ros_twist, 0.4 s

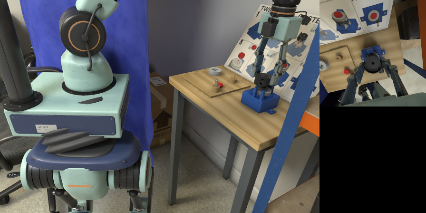R 126 -539 935, 0 0 -100, -88 -47 0, 59. Base. Camera -595 -193 1250, 85 -1 -52, 0 -100 2

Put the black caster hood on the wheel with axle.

twist: {linear: {x: 0.000, y: 0.002, z: -0.046}, angular: {x: 0.00, y: 0.00, z: 0.00}}
gripper: {position: 0.046}
cmd_vel: {linear: {x: 0.000, y: 0.000}, angular: {z: 0.000}}
